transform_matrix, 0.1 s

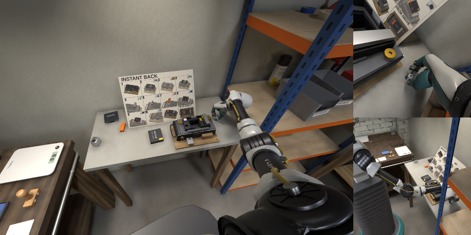R 531 -542 879, 0 0 -100, 98 18 0, 12, tips 15 33 125, 24 59 126, 7 60 125, -10 40 66, -21 39 60. Base. Head -26 46. Camera 66 -41 1537, 63 -30 -72, -44 -90 0
matrix: -0.175 0.985 0.001 0.531 0.985 0.175 0.002 -0.542 0.002 0.002 -1.000 0.879; gripper: 0.012; thumb: 0.015 0.033 0.125; index: 0.024 0.059 0.126; middle: 0.007 0.060 0.125; ring: -0.010 0.040 0.066; little: -0.021 0.039 0.060
base: 0.000 0.000 0.000
head: -0.450 0.798

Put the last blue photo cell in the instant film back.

matrix: -0.177 0.984 0.001 0.531 0.984 0.177 0.003 -0.542 0.003 0.002 -1.000 0.879; gripper: 0.004; thumb: 0.015 0.035 0.124; index: 0.024 0.055 0.126; middle: 0.007 0.056 0.125; ring: -0.010 0.041 0.066
